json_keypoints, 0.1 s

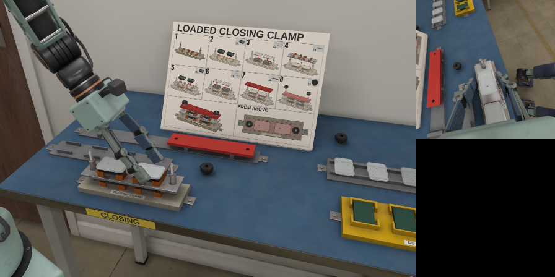R 383 21 84, 20 -53 -83, -94 -35 0, 57. Base. Camera -45 -455 549, 68 50 -54, 59 -81 0
{"arm": {"points": [359.4, 84.6, 183.4, 419.4, 34.7, 84.4, 346.7, 8.0, 84.1]}, "base": [0.0, 0.0, 0.000]}

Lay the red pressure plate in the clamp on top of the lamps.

{"arm": {"points": [359.5, 84.5, 189.5, 419.4, 34.7, 90.4, 346.7, 8.0, 90.1]}, "base": [0.1, -0.1, 0.000]}
